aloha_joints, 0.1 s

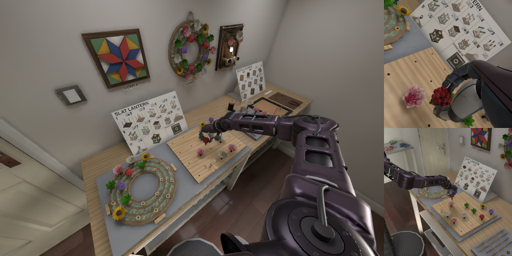R joints 72 69 -96 93 81 -31 1, 512 -313 172, 1 -1 -100, 90 43 0, 32, tips 13 17 104, 20 62 105, 5 62 105, -8 34 49, -18 34 44. Torso joints 785. Base. Head -26 44. Camera 124 -40 710, 65 -31 -70, -44 -90 0
[1.263, 1.206, -1.674, 1.621, 1.405, -0.542, 0.023, 0.40, 0.013, 0.017, 0.104, 0.020, 0.062, 0.105, 0.005, 0.062, 0.105, -0.008, 0.034, 0.049, -0.018, 0.034, 0.044, 0.785, 0.000, 0.000, 0.000, -0.452, 0.768]

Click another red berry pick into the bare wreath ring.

[1.270, 1.177, -1.701, 1.821, 1.064, -0.597, 0.436, 0.22, 0.013, 0.023, 0.103, 0.019, 0.057, 0.105, 0.005, 0.059, 0.104, -0.008, 0.034, 0.050, -0.018, 0.034, 0.045, 0.785, 0.000, 0.000, 0.000, -0.451, 0.768]
